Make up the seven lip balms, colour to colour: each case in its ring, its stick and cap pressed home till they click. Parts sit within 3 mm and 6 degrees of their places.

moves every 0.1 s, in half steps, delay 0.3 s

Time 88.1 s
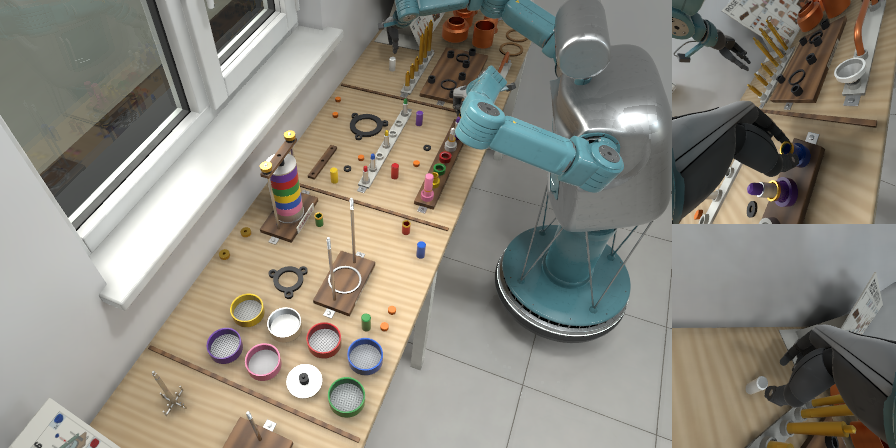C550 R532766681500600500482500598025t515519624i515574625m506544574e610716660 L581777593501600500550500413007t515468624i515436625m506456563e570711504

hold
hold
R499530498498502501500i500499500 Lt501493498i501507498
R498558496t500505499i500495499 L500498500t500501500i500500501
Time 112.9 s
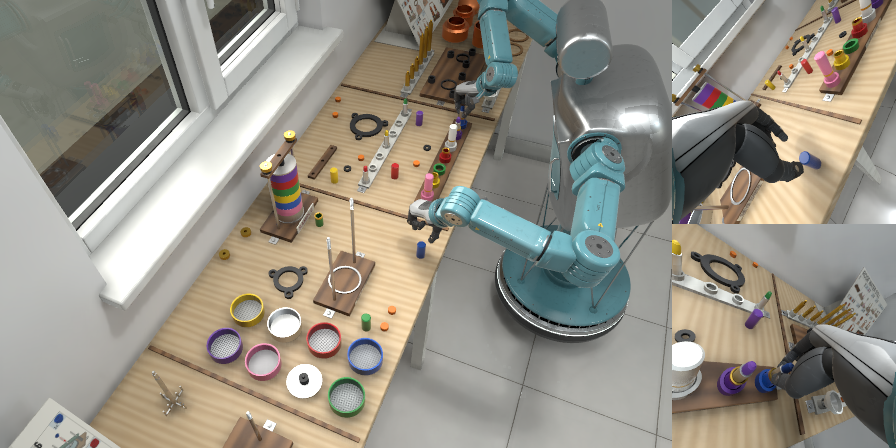C550 R581774593498600500450499586000t515539622i515562625m507545563e602698637 L537766469500600500565501424025t515481624i515425626m506456574e613730418

R502502504t502513495i502486495 L497552504i500504499
R501500502t500499500i500501500 L498562501t500491499i501509499m500500498
L500556500t500496500i500504500m500500501
R501502502t500499499i500502500 L500538500t500496500i500503500m500500501
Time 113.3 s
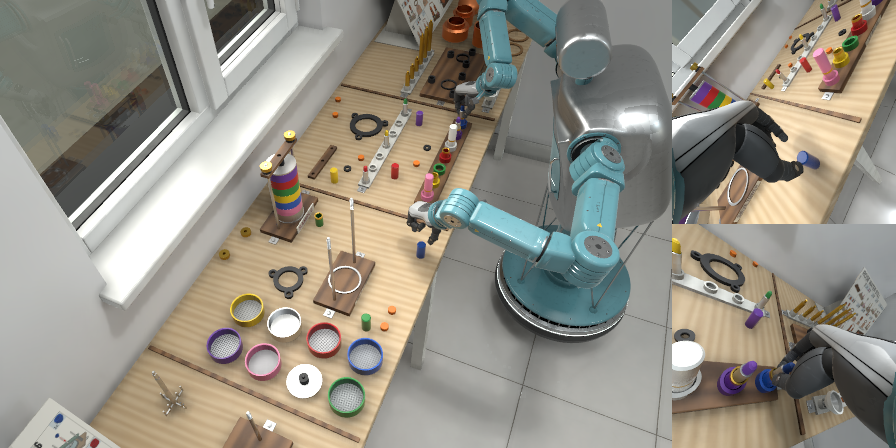C550 R581774593499600500450499586000t514538623i516561625m507545563e602698637 L536770469500600500564500424023t515479624i515427626m506456574e613731418

Rt500499499i500502500 L500520500t500497500i500503500
Rt500494500i500506500m500500502 Li500504500
R500500500t501483501i500512500m500499506 Lt500496500
Rt501483502m500498507 Lt500496500i500504500
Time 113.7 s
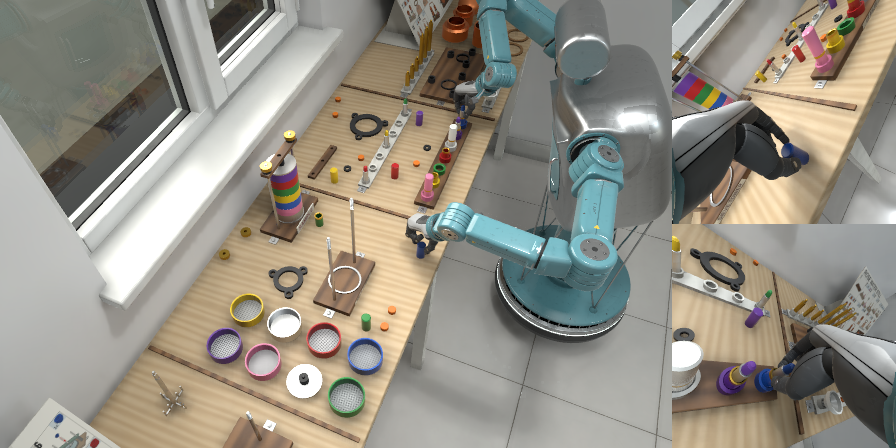C550 R581774593500600500450500586004t514535623i515564625m507545563e602698637 L536780469500600500564500424015t515474624i515432625m507456574e614733418

Rt501489501i500506500m500499507 Li500504500
Rt501497501i500500501m500500506 Lt500497499i500504499m500500499
Lt500491497i501509497m500500497
R500496500 L500498500t501485495i502514495
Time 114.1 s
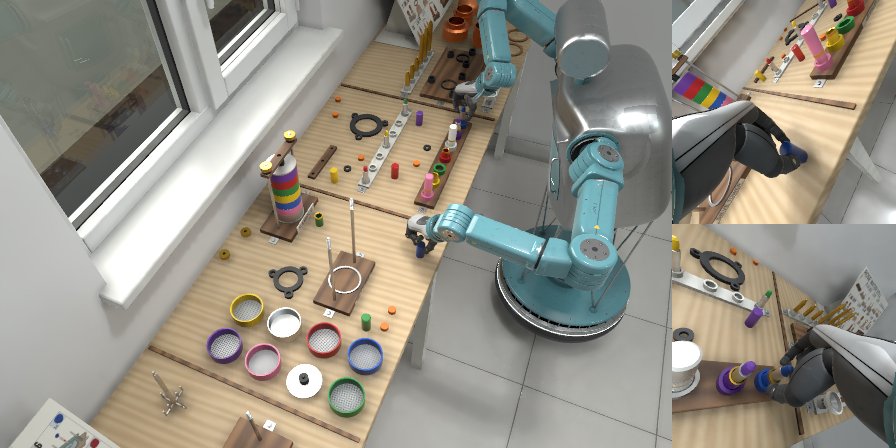C550 R581774593500600500450500586024t514520624i515575625m507543569e602698637 L536780469500600500564500424010t515471624i515436625m507456574e614733418

R500480500 L501482502498502501500m500500497
R498460501 L501462506497504499500i502514496m500500497
R495440503e527470509 L499446525499504498500m500500497
R486426507e534466514 L499438550m500500497
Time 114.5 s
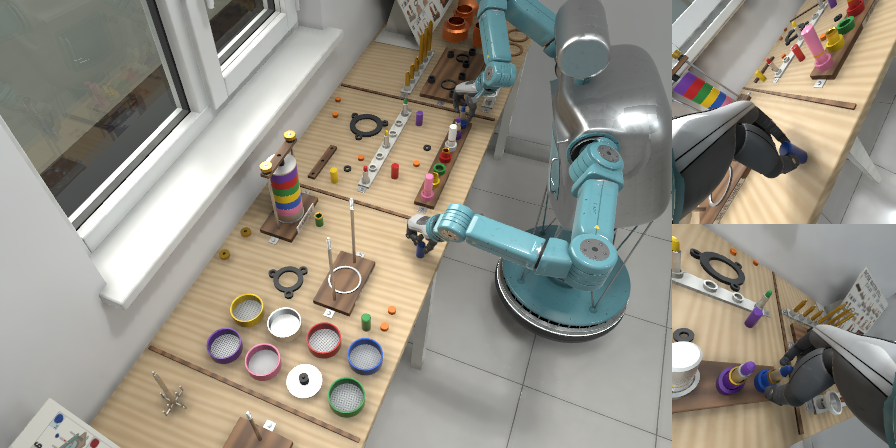C550 R581773593500600500450500586024t515519625i515574626m507544574e602698637 L536780469500600500564500424008t515470624i515437625m507456572e614733418

R459430521e530480523 L498444575500504500500e463468519
R431444537500502500500e521496528 L497456596t502486496m500500497e453462526
R416458547 L495468606500504500500e447462532
R414462548 L496480607m500500497e443466538
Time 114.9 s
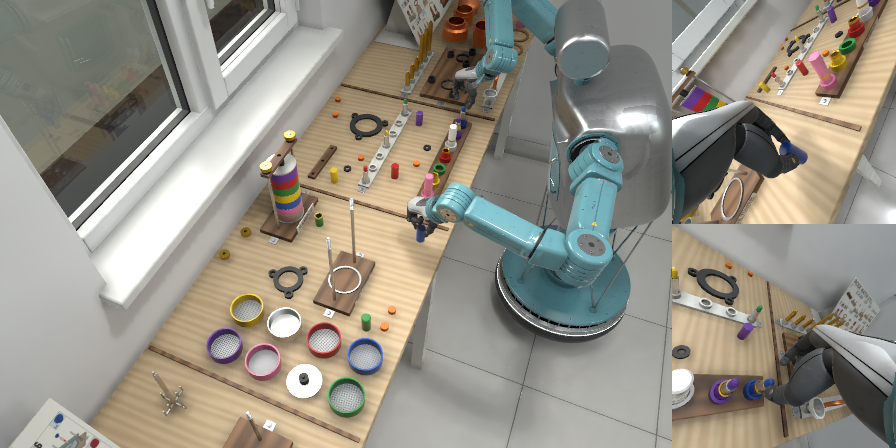C550 R579760595500600500449500586024t515519625i515574626m507544574e607692639 L536768476500600500563500422008t515469624i515437625m507456568e611730419

R414464546 L499484608500504500500e442464545
R414466546 L500486610m500500497
R426472540 L500488610503504501500
R446480530 L503488608503504501500
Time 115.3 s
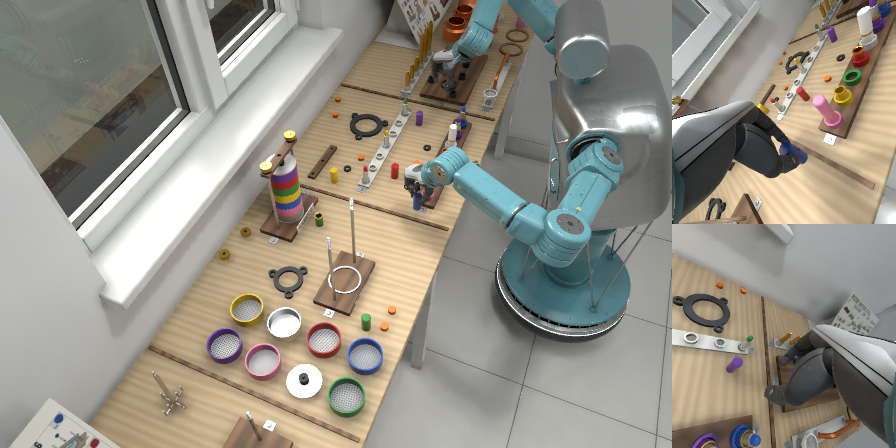C550 R561750604500600499450501587024t515519625i515574626m507544574e610692644 L536762498500600499561499420008t515469624i515437625m507456565e599722426

R471490515 L510488607e452464565
L519486607500504500500
R498500501 L527486605
L535488604502504499500
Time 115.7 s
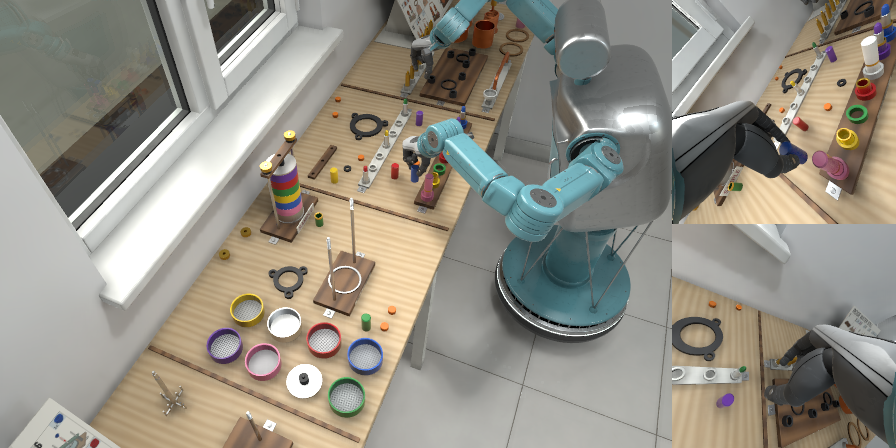C550 R548745612501600500450501587024t515519625i515574626m507544574e609694645 L536759522500600499558499419008t515469624i515437625m507456563e587716438

L542488600e476464568
L549486596501504502500
L558486592501504502500
L563486589
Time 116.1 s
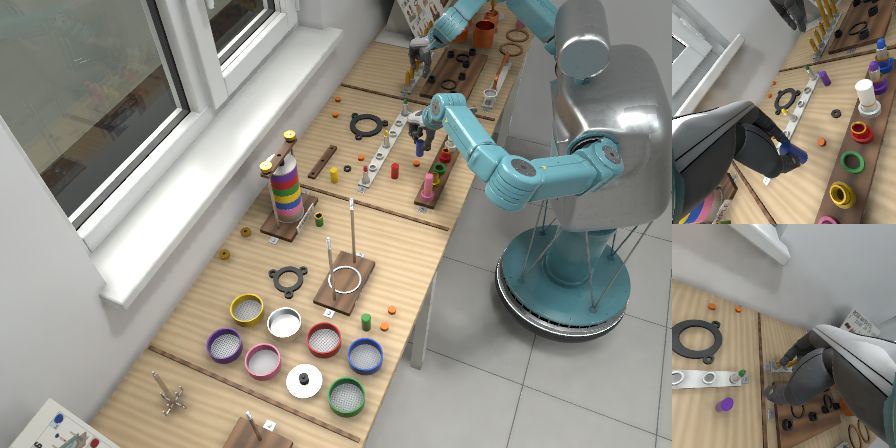C550 R547745612500600500450500587024t515519625i515574626m507544574e609694645 L543756544501600499556499417008t515469624i515437625m507456563e579709453

L568486585500504500500
L569488584500504500500e499468577
L569488584502504499500e507464580
L569488584502504499500
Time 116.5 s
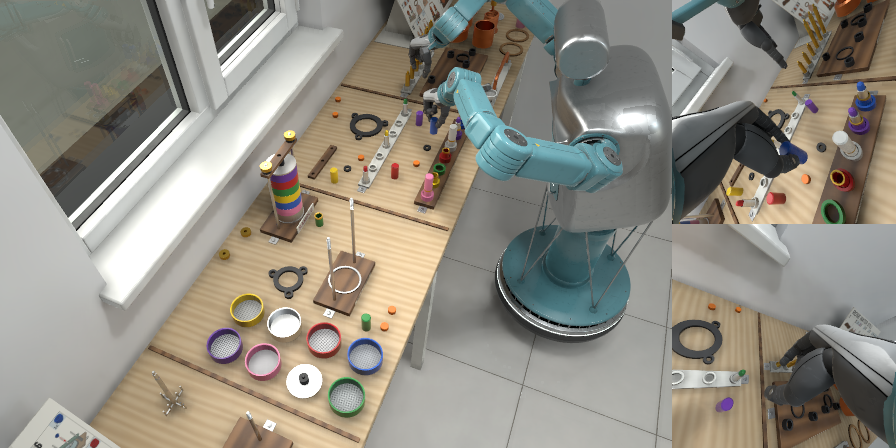C550 R547745612500600500450500587024t515519625i515574626m507544574e609695645 L555753564500600499555500416008t515469624i515437625m507456563e575701469

L569492584
L568496580500504500500
L555510564
L538522544502504499500e509496549
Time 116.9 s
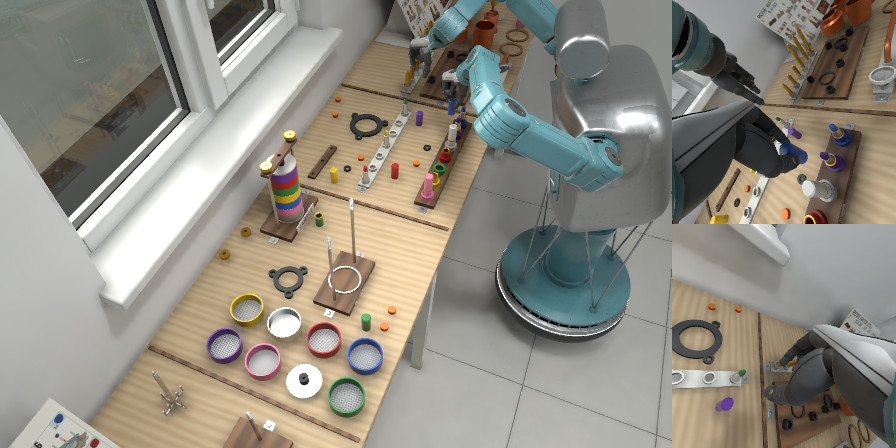C550 R547745612500600500450500587024t515519625i515574626m507544574e609694645 L570751581500600499552499415008t515469624i515437625m507456563e576694486

R499500498 L518518522e506498524
Le502500508
L500502500
hold
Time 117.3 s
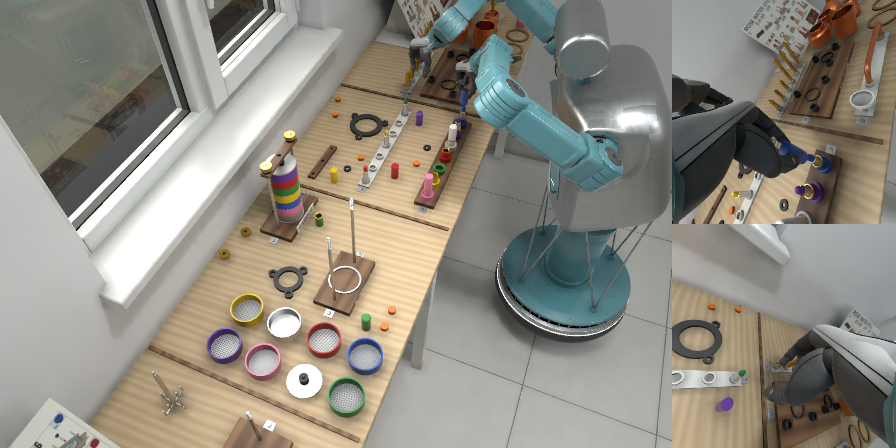C550 R547745612500600500450500587024t515519625i515574626m507544574e609694645 L581754593501600499550499413008t515469624i515437625m507456563e579692501

L500502500
L497510499501500502500
L497520499
L497528499503500501500
L500532500
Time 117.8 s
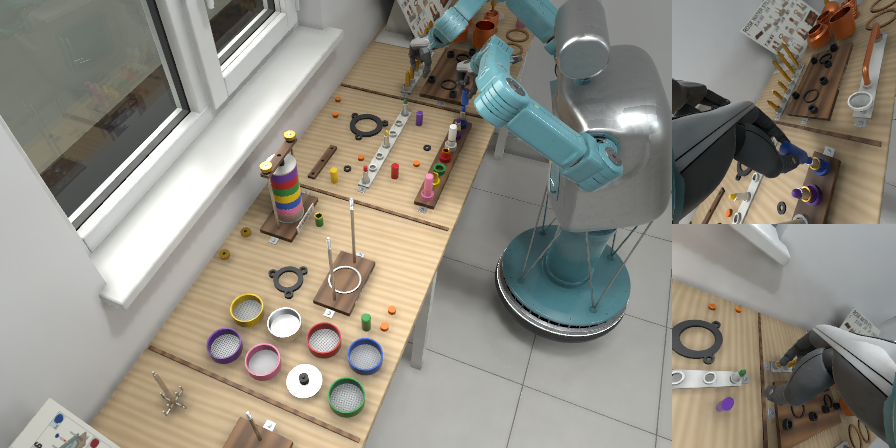C550 R547745612500600500450500587024t515519625i515574626m507544574e609694645 L581754594501600500550500413008t515469624i515437625m507456563e579692502

L500532500500500500500
L500530500
L500520500
hold
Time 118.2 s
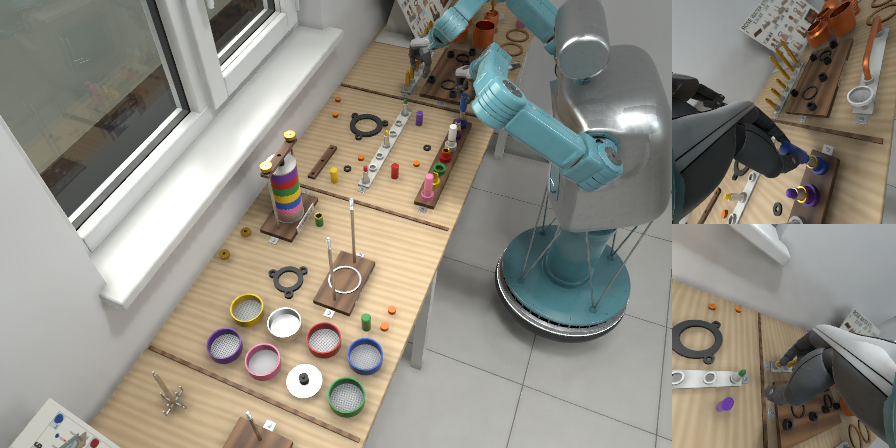C550 R547745612500600500450500587024t515519625i515574626m507544574e609694645 L580759594500600501550501413008t515469624i515437625m507456563e577694502

hold
hold
L500510500t503474490i505526489m500499501
L500522500t506458478i509540476
